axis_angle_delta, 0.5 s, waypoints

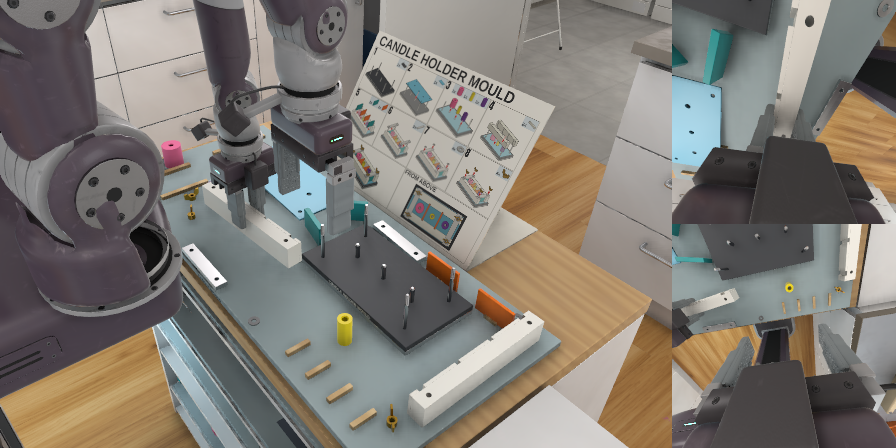R 312 -160 264, 0 0 -100, 0 -100 0, 94. L 346 85 84, -1 1 -100, -99 -10 1, 27. Base. Camera -27 -658 687, 48 64 -61, 80 -60 0

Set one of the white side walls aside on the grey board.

right position: 0.0 0.0 0.0; rotation: 0.53 0.85 0.00 0.1
left position: -0.5 -2.0 -3.2; rotation: -0.05 -0.02 -1.00 5.7; gripper: 1.9
base: 0.0 0.0 0.0
